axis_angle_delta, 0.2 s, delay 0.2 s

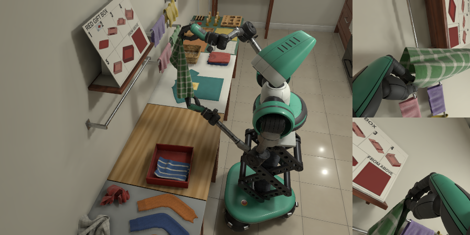R 557 -64 645, 87 -15 -47, 47 -8 88, 0, tips 17 47 121, 21 59 126, 5 53 124, -12 51 122, -28 52 109. L 515 -43 291, 44 -70 56, -83 -56 -5, 0, tips 15 -42 125, 22 -50 126, 6 -50 126, -12 -47 122, -28 -49 109. Base. Camera 209 1222 1303, 22 -70 -68, -97 -26 -6

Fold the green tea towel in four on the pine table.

right position: 1.1 -5.1 -3.5; rotation: 0.04 0.17 0.99 4.7; thumb: 0.4 3.2 -2.1; index: -0.2 -2.6 -1.2; middle: 0.0 -0.9 -0.4; ring: 0.0 0.0 0.0; little: 0.0 0.0 0.0
left position: 0.2 2.9 1.1; rotation: 0.88 -0.44 -0.18 14.2; thumb: 0.6 -4.3 -2.7; index: -0.5 2.5 -1.3; middle: -0.1 1.4 -0.8; ring: 0.0 -0.1 0.0; little: 0.0 0.0 0.0
base: 0.0 0.0 0.0
